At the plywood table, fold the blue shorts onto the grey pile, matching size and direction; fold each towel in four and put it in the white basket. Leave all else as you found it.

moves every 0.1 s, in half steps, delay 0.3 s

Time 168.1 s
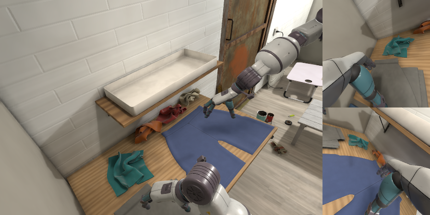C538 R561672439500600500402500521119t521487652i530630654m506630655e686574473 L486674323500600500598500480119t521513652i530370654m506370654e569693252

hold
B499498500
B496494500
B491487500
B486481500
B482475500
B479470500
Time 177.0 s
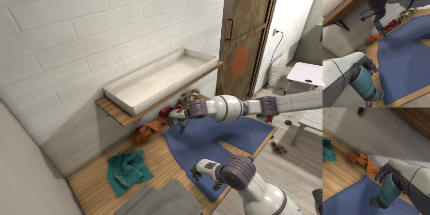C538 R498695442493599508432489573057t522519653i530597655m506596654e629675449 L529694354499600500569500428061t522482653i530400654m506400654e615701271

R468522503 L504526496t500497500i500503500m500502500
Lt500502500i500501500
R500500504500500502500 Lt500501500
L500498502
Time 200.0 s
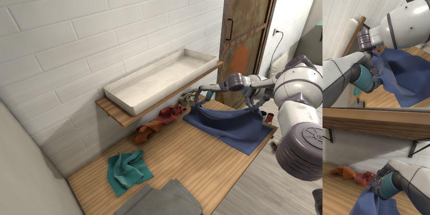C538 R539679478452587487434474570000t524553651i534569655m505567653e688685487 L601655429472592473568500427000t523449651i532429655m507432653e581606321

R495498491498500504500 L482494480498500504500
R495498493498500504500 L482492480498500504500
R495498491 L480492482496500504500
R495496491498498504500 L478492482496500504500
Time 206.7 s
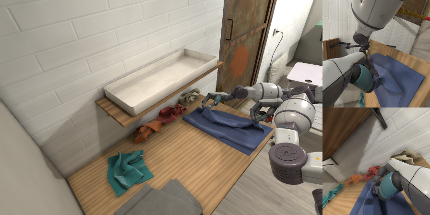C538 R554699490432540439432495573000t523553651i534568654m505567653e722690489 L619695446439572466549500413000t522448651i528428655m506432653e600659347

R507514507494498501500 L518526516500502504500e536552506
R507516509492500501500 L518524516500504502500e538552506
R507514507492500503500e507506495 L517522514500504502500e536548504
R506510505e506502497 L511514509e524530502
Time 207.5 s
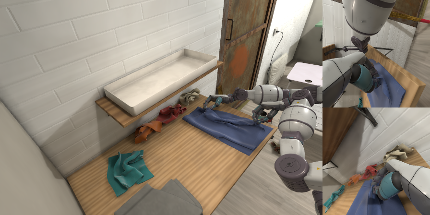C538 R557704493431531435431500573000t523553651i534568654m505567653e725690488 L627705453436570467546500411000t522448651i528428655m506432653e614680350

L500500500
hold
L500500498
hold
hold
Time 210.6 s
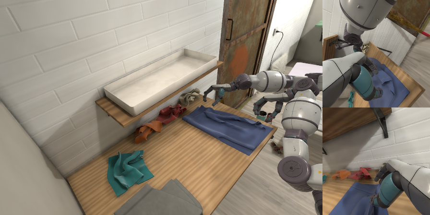C538 R562693500442570458433487573054t522521653i529595655m506596654e727671500 L631691452457585471556500417054t521479653i530405655m506404655e619684351

R515474490524504482500 L490474497509494487500e485488492
R515476490522502484500 L490478497509494489500e485490492
R513478489520502486500 L490480497507496491500e486488495
R509486495513502491500 L494488497505498492500e490492495
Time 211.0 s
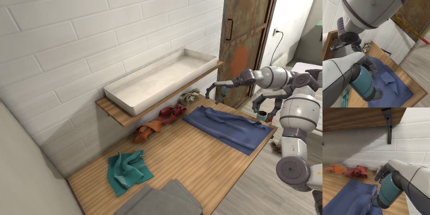C538 R566688499449581472433483573055t521520653i529596655m506596654e726667503 L630686451465590475560500420055t521480653i530405655m506404655e617682350

L498494500
hold
hold
hold
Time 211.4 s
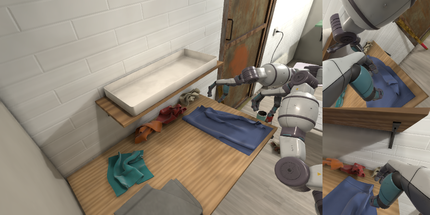C538 R569684498456589485433479572055t521520653i529596655m506596654e724663505 L628683451473594479562500421055t521480653i530405655m506404655e614680349

hold
R498502498
hold
hold
hold
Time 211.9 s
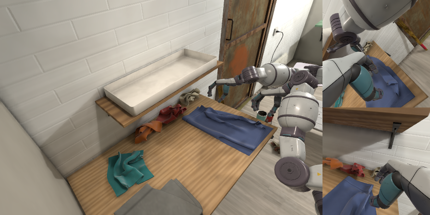C538 R569684498456589485433479572055t521520653i529596655m506596654e724663505 L628683451473594479562500421055t521480653i530405655m506404655e614680348

R511504489499500494500t500499500i500501500m500501500 L477500488505498492500m500501500e481496474
R522510480499500488500 L454500477511496487500t500499500i500501500e459492446
R527512475500500484500t500495500i500504500m500504500 L439500469516496482500e443482428
R527514473498500484500t500499500i500501500m500501500 L439502469516496480500e440474421
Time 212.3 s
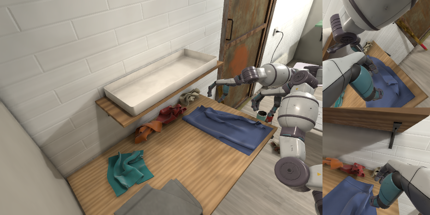C538 R569684497456589485433479572055t521520653i529596655m506596654e723663505 L628683451473594479562500421055t521480653i530405655m506404655e614680348

R525512470497502486500t500496500i500504500m500504500 L437498469518496480500m500501500e439468413
R522512466499502486500t500499500i500501500m500501500 L437498469518494480500i500501500e445470410
R516512459501500486500t500495500i500505500m500504500 L433502467518494478500t500499500e465492412
R513510455501500486500t500499500i500501500m500501500 L429502466518496478500m500501500
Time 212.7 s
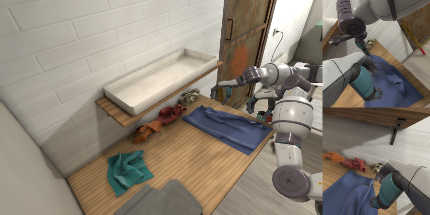C538 R574687493465592484432487572061t521517653i530598655m506599654e724660506 L618683446484598487564500423054t521479653i530405655m506405655e603677335

R511512455501500486500t500496500i500504500m500504500 L427502464520496478500
R511512451501500486500t500499500i500501500m500501500 L427504464520494478500t500499500
R511512451501500486500t500495500i500504500m500505500 L424508472522496478500
R511512449501500486500t500499500i500501500m500501500 L423514482524498478500
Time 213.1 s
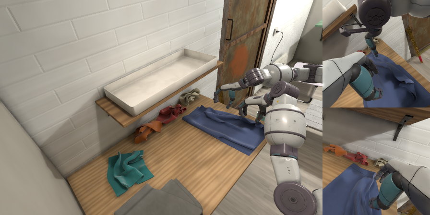C538 R579689485473595485432493573067t521514653i530602655m505602654e721661505 L605683440499600499567500425052t521479653i530406655m506406654e596674318

R503516450501500488500t500496500i500504500m500504500 L423518490524500480500e514532445
R491520453503500492500t500494500i500506500m500506500 L422524496526500483500e515530453
R483520454503500494500t500490500i500510500m500510500 L422524500526500483500
R483522454t500489500i500511500m500511500 L425526502526500483500
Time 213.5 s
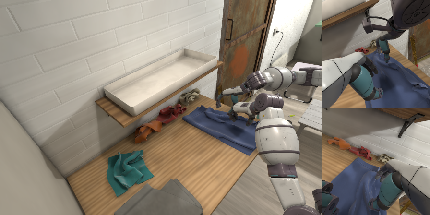C538 R581692474482597486431498573073t521511653i530605655m505605654e716666504 L590684435515598515568501427051t521478653i530406655m506406654e598682304

R482520456502500496500 L427524502526500485500
R484520456 L430524501526500485500
R484520458502500498500e464524480 L432522501526500485500
R484520460502500498500 L438526502524500486500
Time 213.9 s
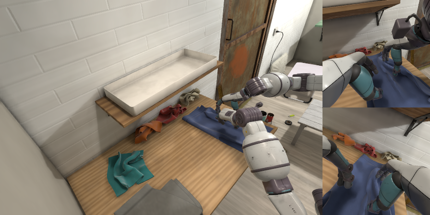C538 R579696465486598487431500573092t521502653i530614655m505614654e707673499 L575689436528591531568504427051t521478653i530406655m506406654e601688296

R484518462502498496500 L453538507519500490500
R486518464 L467552513515500493500
R486518464502500498500 L476560518513500495500
R487516467 L480558516510500497500
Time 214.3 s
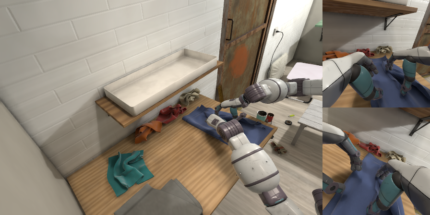C538 R576700456488599489431500573100t521498653i530618655m505618654e700679495 L561693436537581546568509428051t521478653i530406655m506406654e604692295

R492508477 L489536511
R497502492 L496514504502500500500
hold
hold
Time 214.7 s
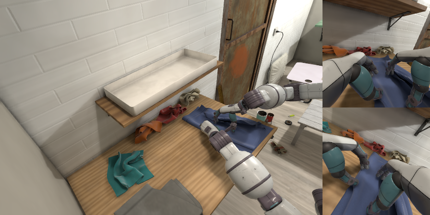C538 R573704448490599490431500573100t521498653i530618655m505618654e693684490 L555705440542574553568513428051t521478653i530406655m506406654e609698298

hold
hold
R500502502
hold
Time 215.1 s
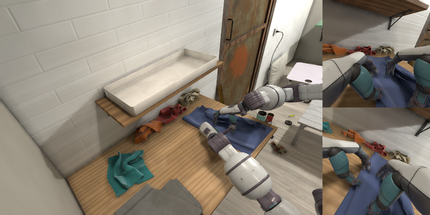C538 R573704448490599490431500573100t521498653i530618655m505618654e693684490 L555706440541574553568514428051t521478653i530406655m506406654e609698298

R502500502
hold
R500500500
hold
L500502500
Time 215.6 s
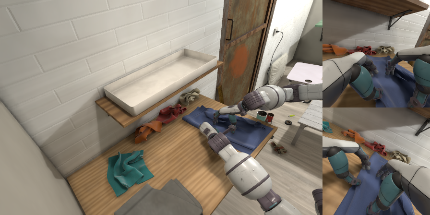C538 R573704448490599490431500573100t521498653i530618655m505618654e693684490 L555706440541574553568514428051t521478653i530406655m506406654e609698298

L502504502
L504504502
L504504504
L504504504
L504506504
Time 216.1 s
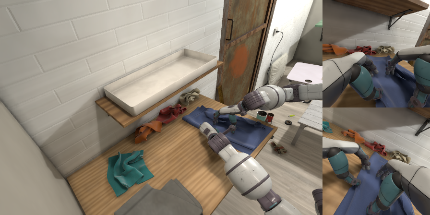C538 R573704448490599490431500573100t521498653i530618655m505618654e693684490 L555706440541574553568514428051t521478653i530406655m506406654e609698298

L502506502
L502504502
L502502502
L502502502
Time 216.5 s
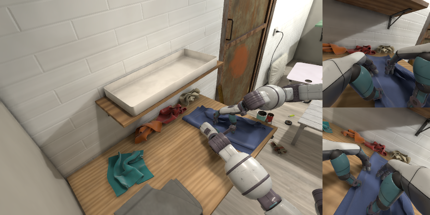C538 R573704448490599490431500573100t521498653i530618655m505618654e693684490 L556707441541574553568514428051t521478653i530406655m506406654e610698299

hold
hold
hold
R498506500
R496514498500500498500 L502502502
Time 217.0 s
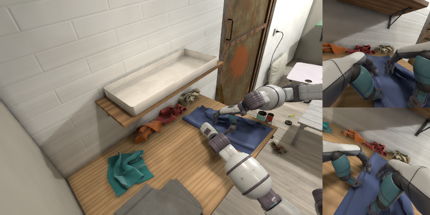C538 R573704448490599490431500573100t521498653i530618655m505618654e693684490 L556708442541574553568514428051t521478653i530406655m506406654e610699299

R496518498 L502504502
R498516500 L502504502
R507510507502500500500
R518504516502500498500 L502504502
R526500525502500498500e526480519 L502504502
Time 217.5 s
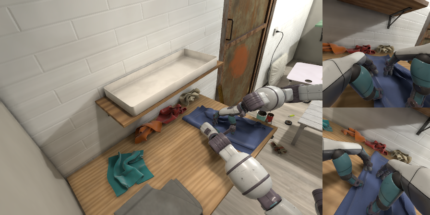C538 R572707448491599490431501573100t521498653i530618655m505618654e692685489 L556708442541574553568514428051t521478653i530406655m506406654e610699299

R526500525502500498500e530478521
R526500525502500498500e528478519 L502504502
R526500523
R526502525502500496500 L502504502
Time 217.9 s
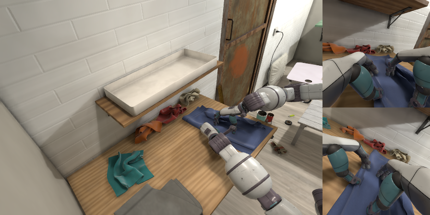C538 R575708450491599492431500573100t521498653i530618655m505618654e696684491 L557708442541574553568514428051t522477653i530406655m506406654e610699299

R524502525
R524500525 L500506502
R526500525502500498500 L500506502
R526500525502500496500
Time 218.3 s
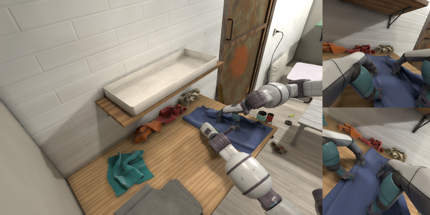C538 R581708455493599493431500572100t521498653i530618655m506618654e702680495 L557708442542574553568513428050t522477653i530406655m506406654e610699299

R526502525502502496500
R526502525 L500506502t498501500
R526502525502500498500
R526500525502500496500
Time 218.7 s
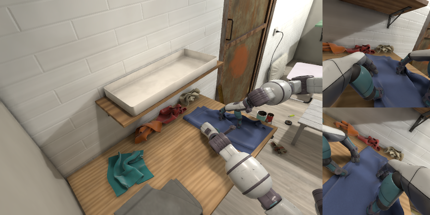C538 R586708461494600495431500572100t521498653i530618655m506618654e708675498 L557709442542574553568514428050t522477653i530406655m506407654e611699300

R526502525
R526502525e530462519 L500508502t497501500
R524502525502500498500 Lm499500500
R525500527 Lt497502500
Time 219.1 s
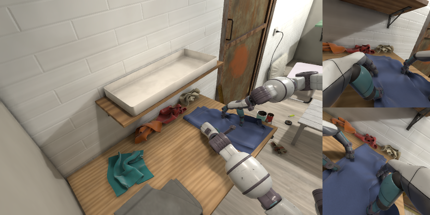C538 R591708466496600496431500573100t521498653i530618655m506618654e714670501 L557709443542574553568513428050t522477653i530406655m506407654e611699300

R525502527500502496500
R525502527m498500501
R526502525 Lt496502500
R526502525502500498500 L500508500m501500500
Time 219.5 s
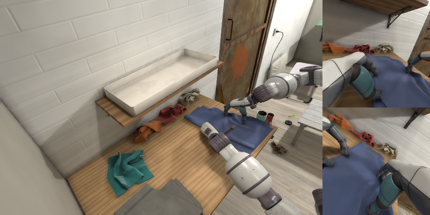C538 R596708470497600498431499572100t521498653i530618655m507618654e720663505 L557709443542574553568513428050t522477653i530406655m505407654e611699300

R524502525 L502508502
R524500525m501500499 Lt495502500
R526500525500500498500 L500508500
R526502523500500496500 L500508500t495503500
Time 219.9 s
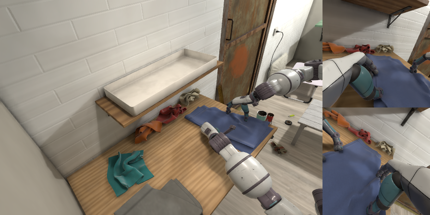C538 R602708476498600498431500573100t521498653i530618655m505619655e726655508 L557709443542574553568513428050t523477653i530406655m505407654e611699300

R524500523
R524502523502500498500
R524498525t500501500i500498500m500498500
R520486520498500502500t500502500m500499500 Lt495503500
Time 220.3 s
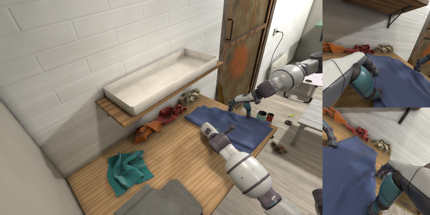C538 R607708481499600499431500572100t521498653i530618655m506618654e731644510 L557709443542574553568513428050t522477653i530406655m506407654e611699300

R516470518496500504500t500511501i500493501m500496500
R515462514494500503500t500502500i500498500
R513462513493500505500t500503500i500496500m500495500
R513462513493500505500t500501499i500498499m500495500 Lt495504500
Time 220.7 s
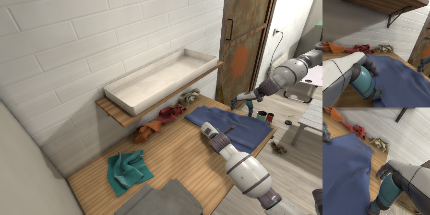C538 R612707485499600500431500572098t521499653i530617655m506617654e734626513 L557709443542574553568513428050t522477653i530406655m506407654e611699300

R513464513493500505500i500496499m500495500
R509478509t500503500i500496500m500496500 Lt494504500
R504492504t500506500i500495500m500497500
Rt501512500i500492501m500495500
